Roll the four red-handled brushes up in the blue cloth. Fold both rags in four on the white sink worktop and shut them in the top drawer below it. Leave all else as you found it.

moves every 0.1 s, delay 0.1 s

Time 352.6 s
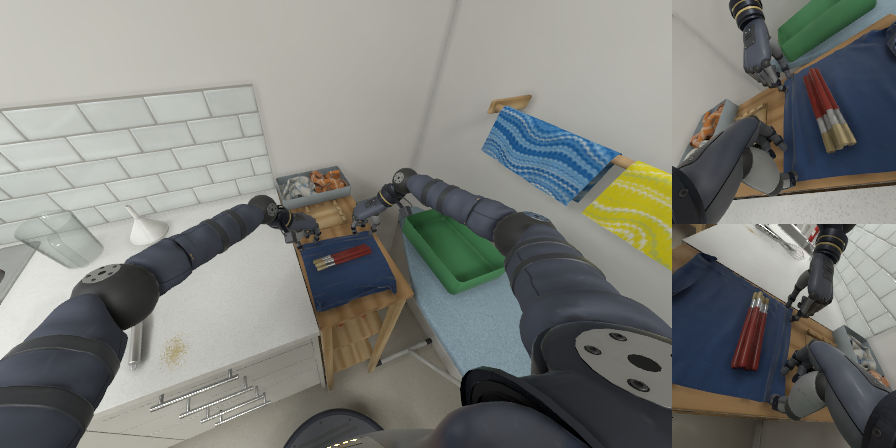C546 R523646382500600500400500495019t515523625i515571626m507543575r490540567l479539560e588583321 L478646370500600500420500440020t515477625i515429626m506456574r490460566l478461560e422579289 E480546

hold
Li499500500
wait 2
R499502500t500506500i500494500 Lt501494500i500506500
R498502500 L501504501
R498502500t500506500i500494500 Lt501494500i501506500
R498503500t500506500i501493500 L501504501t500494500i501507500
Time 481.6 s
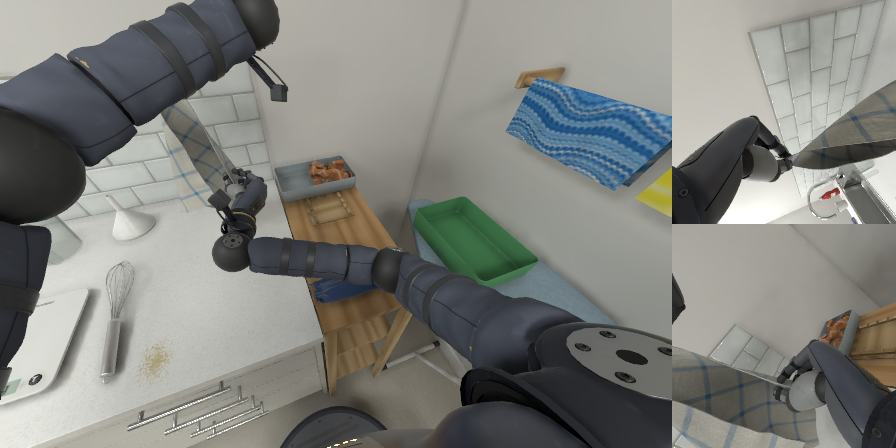C546 R439580368431494572572500569000t515535624i516554625m507544572r490540564l479539557e530602316 L424533368414544475527500404000t513459625i517449625m506455563r490457556l478458551e432527291 E480546

R502505500
R501501500m500500501
R500500500
hold
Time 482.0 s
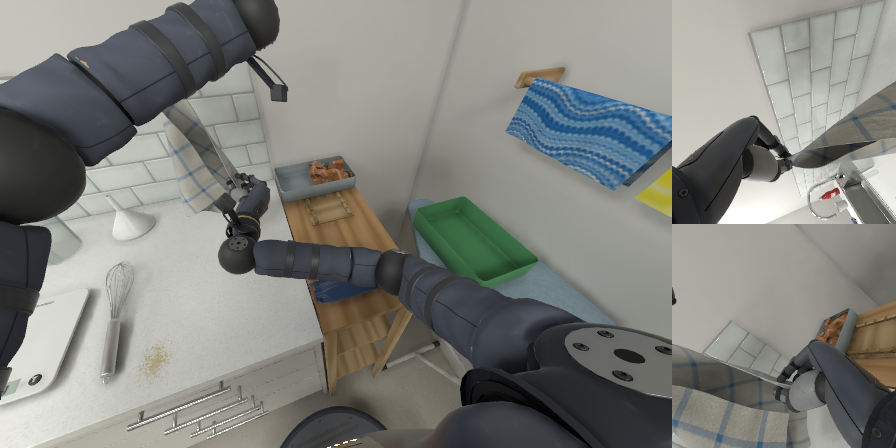C546 R440583368430496571571500570000t515535624i516554625m507544572r490540564l479539558e532603315 L424533368414544475527500404000t513459625i517449625m506455563r490457556l478458551e432527291 E480546

hold
hold
hold
hold
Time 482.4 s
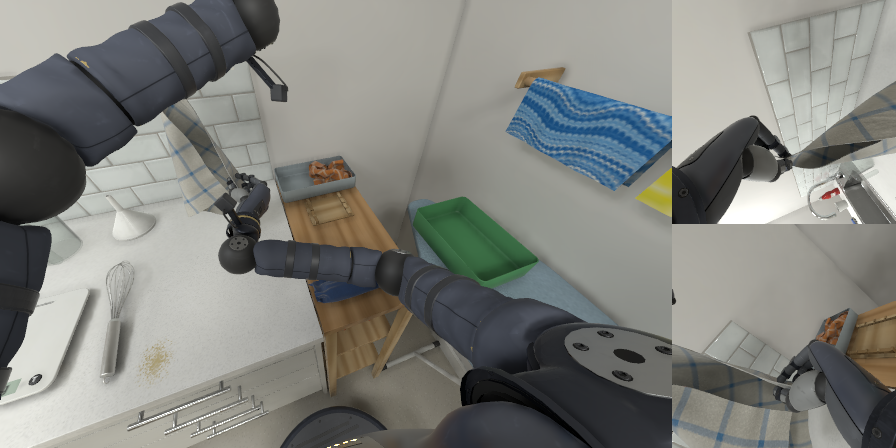C546 R440583368430496571571500570000t515535624i516554625m507544573r490540564l479539558e532603315 L424533368414544476527500404000t513459625i517449625m506455563r490457556l478458551e432527291 E480546

hold
hold
hold
hold
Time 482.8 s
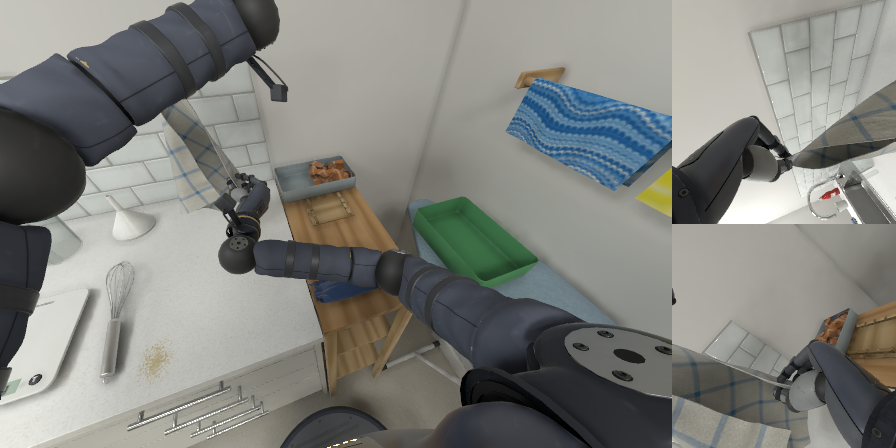C546 R440583368430496571571500570000t515535624i516554625m507544573r490540564l479539558e532603315 L424533368414544476527500404000t513459625i517449625m506455563r490457556l478458551e432527291 E480546

hold
hold
hold
hold
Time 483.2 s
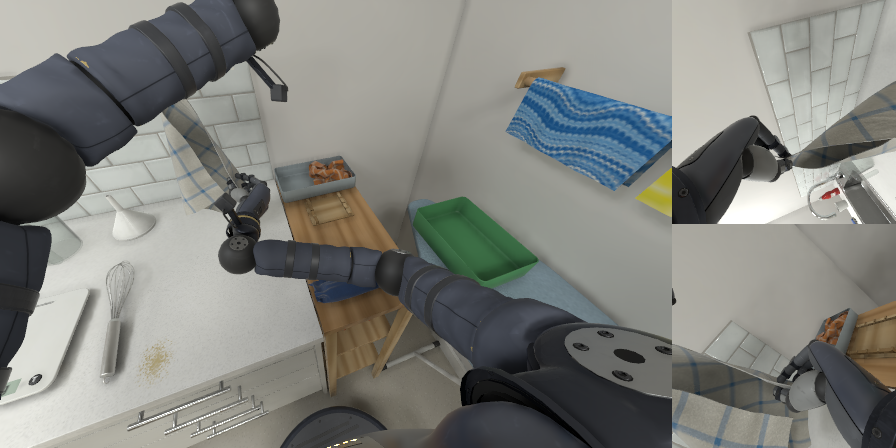C546 R440583368430496571571500570000t515535624i516554625m507544573r490540564l479539558e532603315 L424533368414544476527500404000t513459625i517449625m506455563r490457556l478458551e432527291 E480546

hold
hold
hold
hold
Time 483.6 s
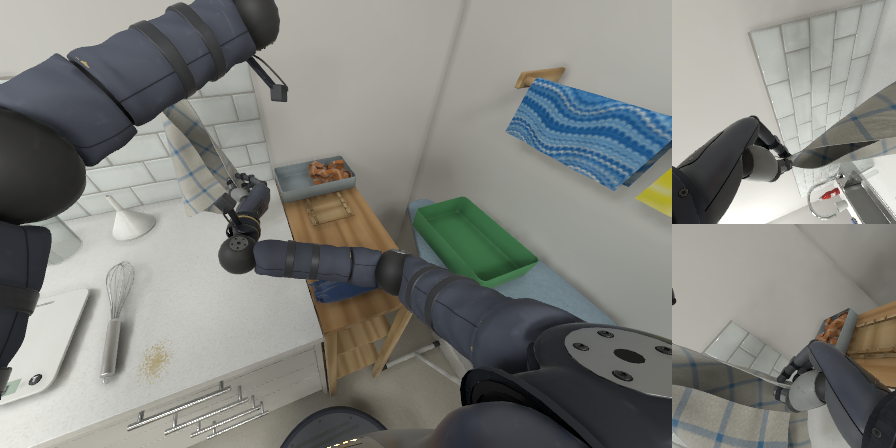C546 R440583368430496571571500570000t515535624i516554625m507544573r490540564l479539558e532603315 L424533368414544476527500404000t513459625i517449625m506455563r490457556l478458551e432527291 E480546

hold
hold
hold
hold
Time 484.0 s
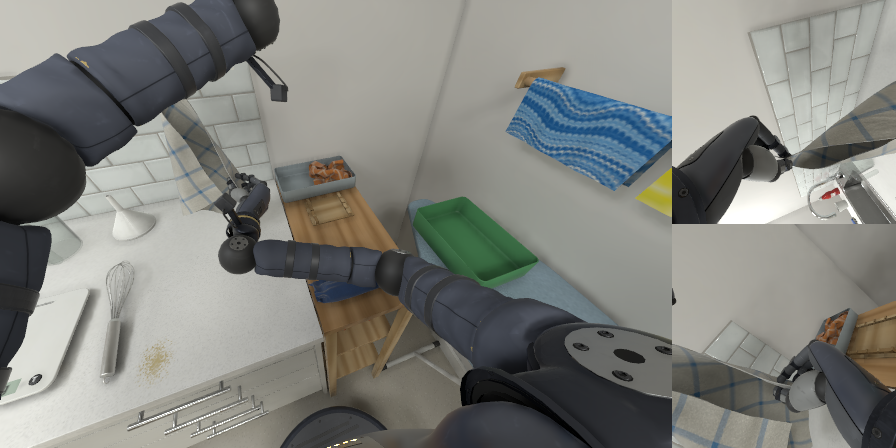C546 R440583368430496571571500570000t515535624i516554625m507544573r490540564l479539558e532603315 L424533368414544476527500404000t513459625i517449625m506455563r490457556l478458551e432527291 E480546

hold
hold
hold
hold
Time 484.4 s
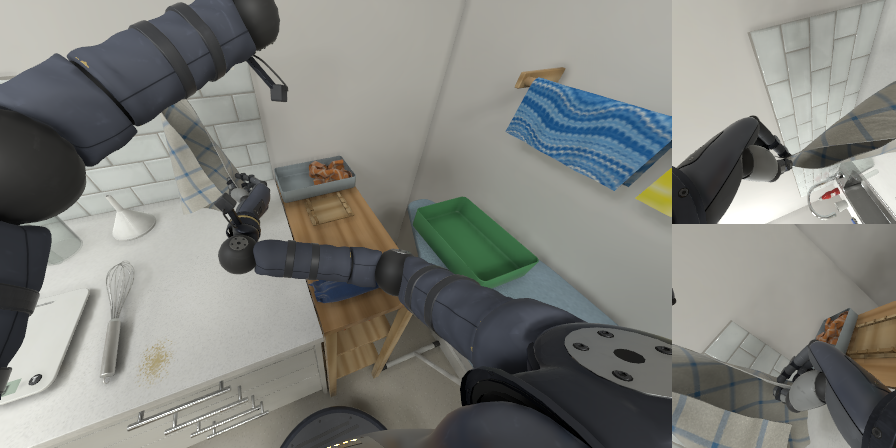C546 R440583368430496571571500570000t515535624i516554625m507544573r490540564l479539558e532603315 L424533368414544476527500404000t513459625i517449625m506455563r490457556l478458551e432527291 E480546

hold
hold
hold
hold
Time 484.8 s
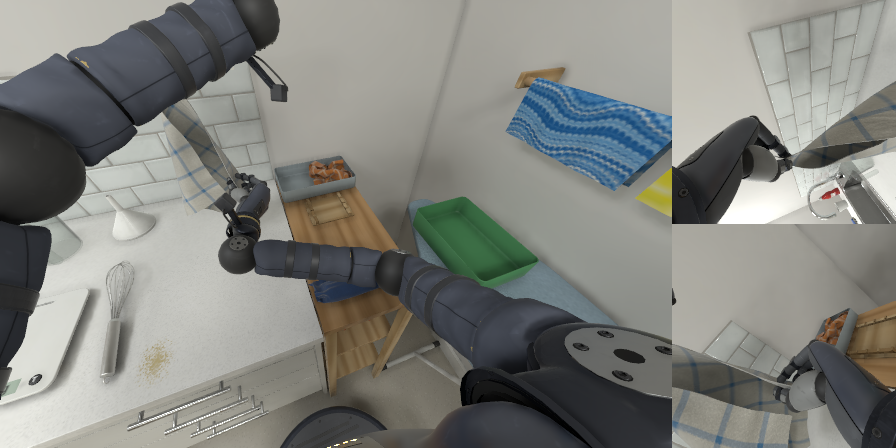C546 R440583368430496571571500570000t515535624i516554625m507544573r490540564l479539558e532603315 L424533368414544476527500404000t513459625i517449625m506455563r490457556l478458551e432527291 E480546

hold
hold
hold
hold
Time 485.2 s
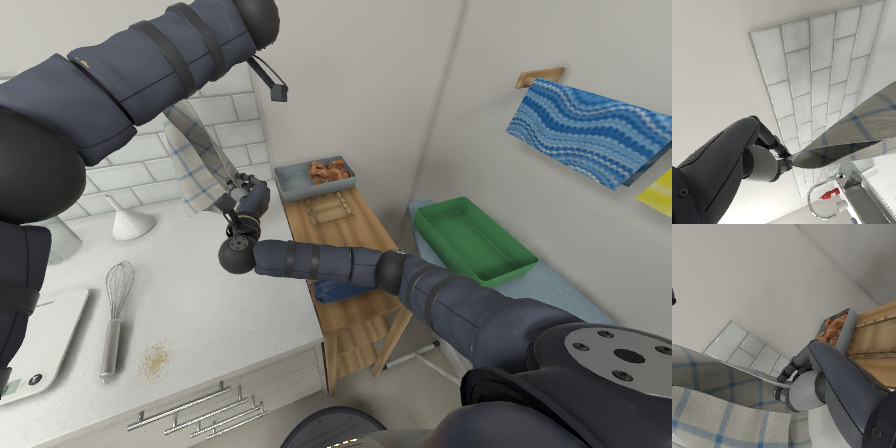C546 R440583368430496571571500570000t515535624i516554625m507544573r490540564l479539558e532603315 L424533368414544476527500404000t513459625i517449625m506455563r490457556l478458551e432527291 E480546

hold
hold
hold
hold
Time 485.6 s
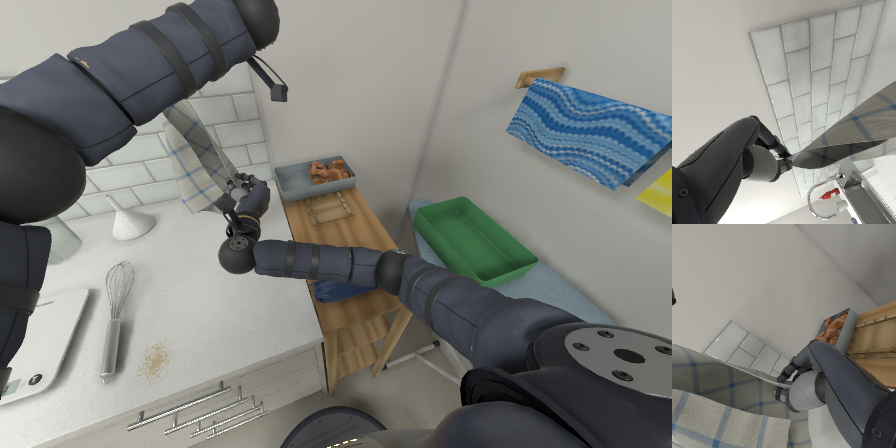C546 R440583368430496571571500570000t515535624i516554625m507544573r490540564l479539558e532603315 L424533368414544476527500404000t513459625i517449625m506455563r490457556l478458551e432527291 E480546

hold
hold
hold
hold
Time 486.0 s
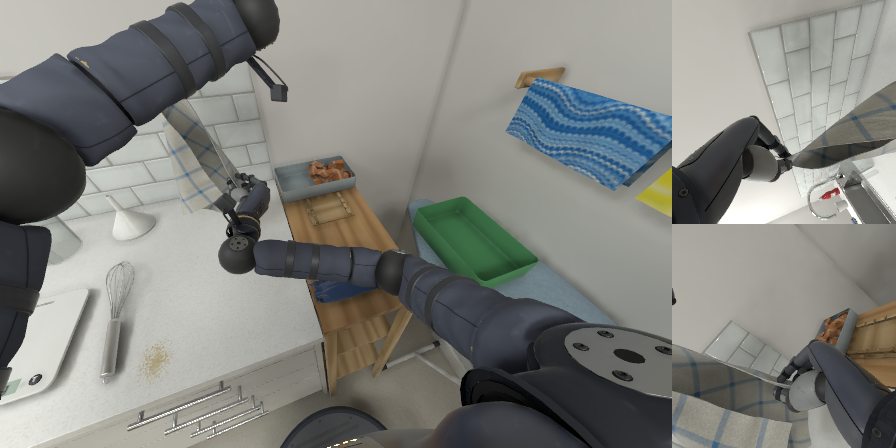C546 R440583368430496571571500570000t515535624i516554625m507544573r490540564l479539558e532603315 L424533368414544476527500404000t513459625i517449625m506455563r490457556l478458551e432527291 E480546

hold
hold
hold
R501501498
R502503495
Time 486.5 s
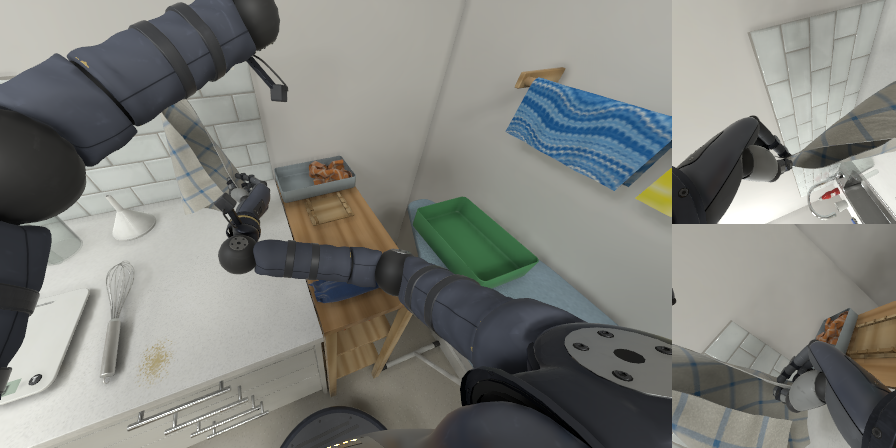C546 R440583368430496571571500570000t515535624i516554625m507544573r490540564l479539558e532603315 L424533368414544476527500404000t513459625i517449625m506455563r490457556l478458551e432527291 E480546

R502504493
R503505492
R503506492
R503506492e504502499
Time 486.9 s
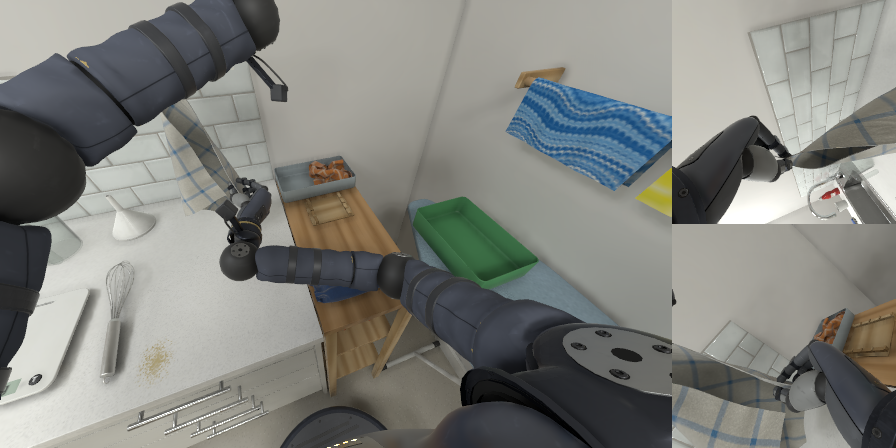C546 R441585365430496571571500570000t515535624i516554625m507544573r490540564l479539558e533605314 L424533368414544475527500404000t513459625i517449625m506455563r490457556l478458551e432527291 E480546

R503505492
R503505492
R503505493
R502504494
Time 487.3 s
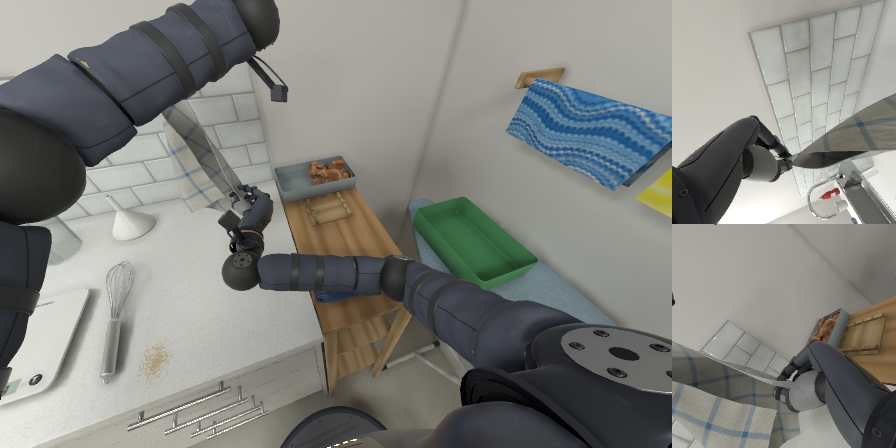C546 R442587362430496571571500570000t515535624i516554625m507544573r490540564l479539558e534606313 L424533368414544476527500404000t513459625i517449625m506455563r490457556l478458551e432527291 E480546

hold
hold
R500500500
hold
Rl500500501
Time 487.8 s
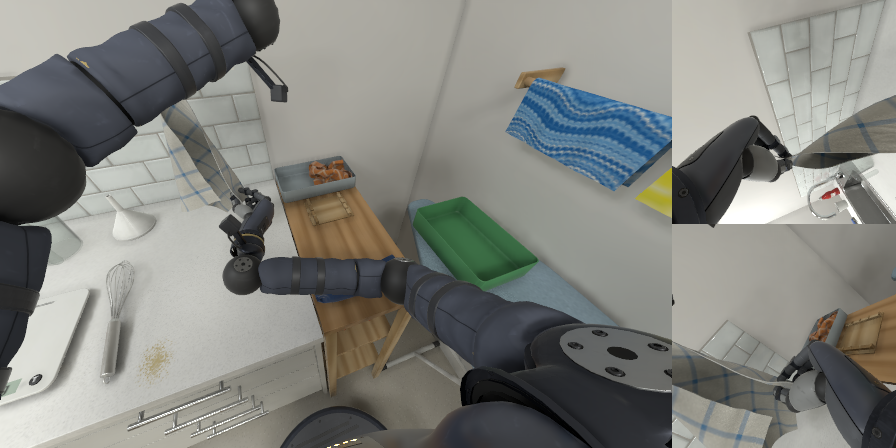C546 R443588361430496571571500570000t515535624i516554625m507544573r490540564l479539558e535607313 L424533368414544475527500404000t513459625i517449625m506455563r490457556l478458551e432527291 E480546

Rt500498500i500503500r500500501
Rt500495500i499508500m500500501
Rt500493500i499511500r500500501l501500501
Rt500494500i499509500r500500501
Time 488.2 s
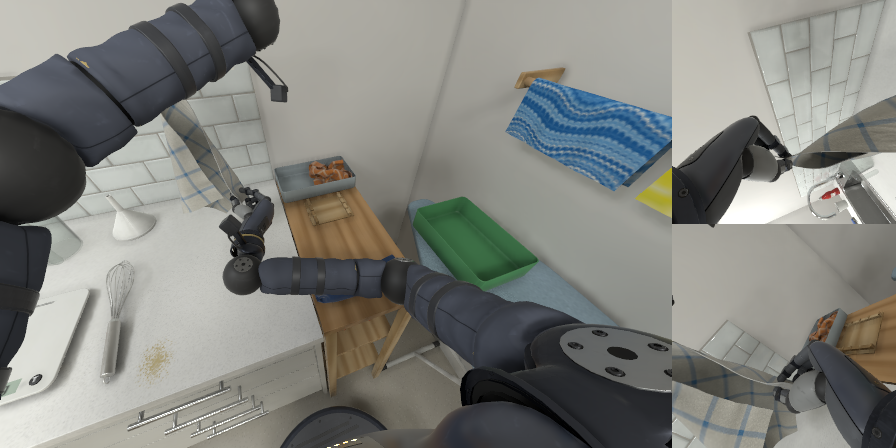C546 R443588361430496571571500570004t515532624i516559625m507544573r490540565l478539559e535607313 L424533368414544476527500404000t513459625i517449625m506455563r490457556l478458551e432527291 E480546

hold
hold
hold
hold
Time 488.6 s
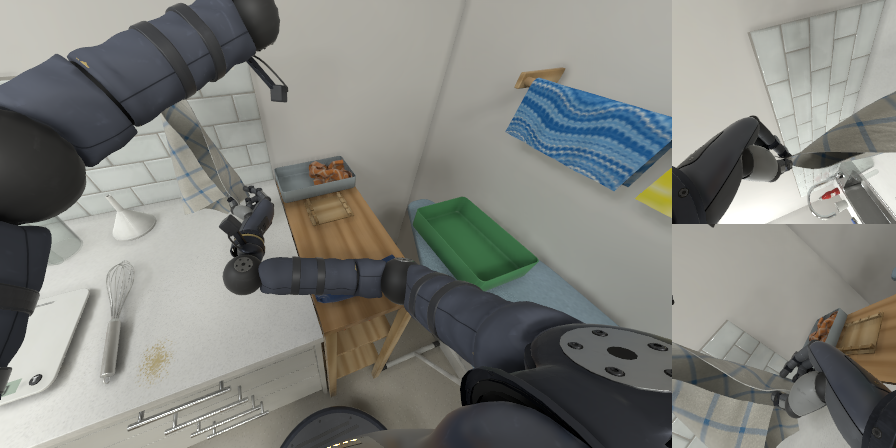C546 R443588361430496571571500570012t515528624i515566625m507544574r490540566l479539560e535607313 L424533368414544475527500404000t513459625i517449625m506455563r490457556l478458551e432527291 E480546

hold
hold
hold
hold
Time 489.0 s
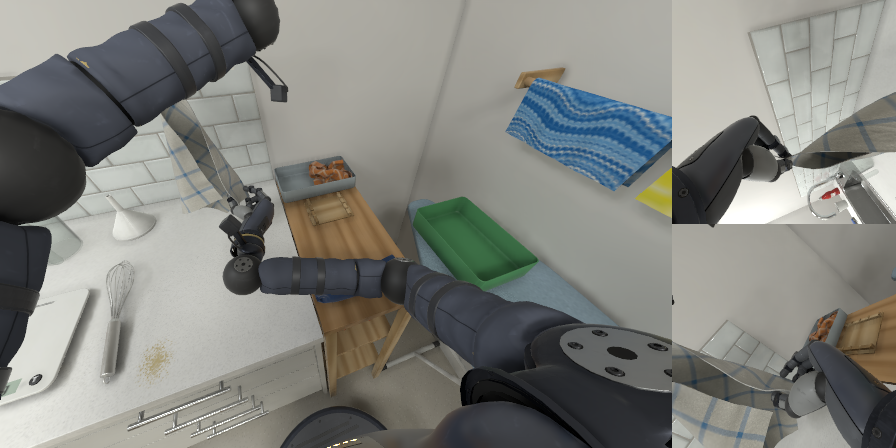C546 R443588361430496571571500570012t515528624i515566625m507544574r490540566l479539560e535607313 L424533368414544476527500404000t513459625i517449625m506455563r490457556l478458551e432527291 E480546

hold
hold
hold
hold
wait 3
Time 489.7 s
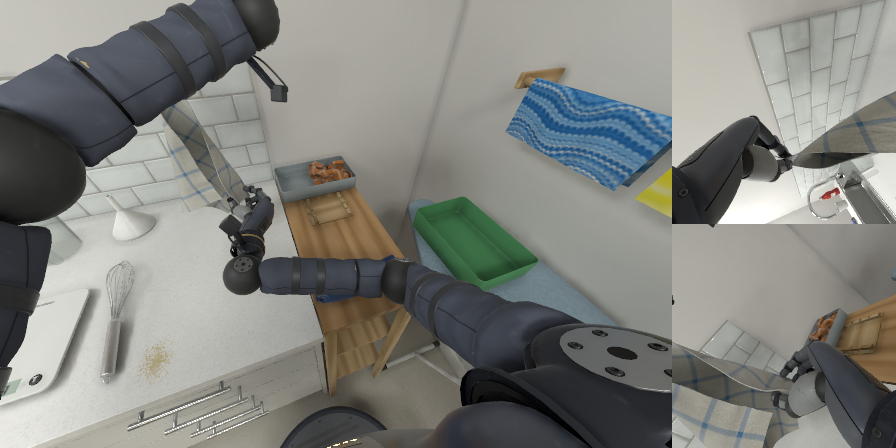C546 R443588361430496571571500570012t515528624i515566625m507544574r490540566l479539560e535607313 L424533368414544476527500404000t513459625i517449625m506455563r490457556l478458551e432527291 E480546

hold
hold
hold
hold
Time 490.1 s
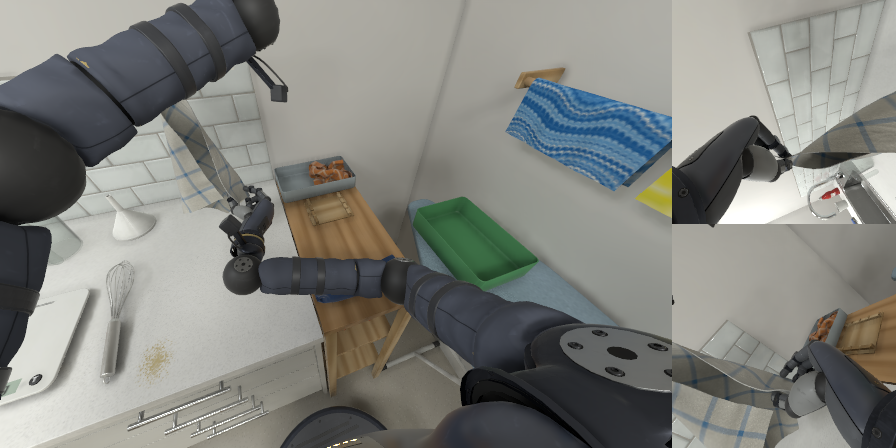C546 R443588361430496571571500570012t515528624i515566625m507544574r490540566l479539560e535607313 L424533368414544476527500404000t513459625i517449625m506455563r490457556l478458551e432527291 E480546

hold
hold
hold
hold
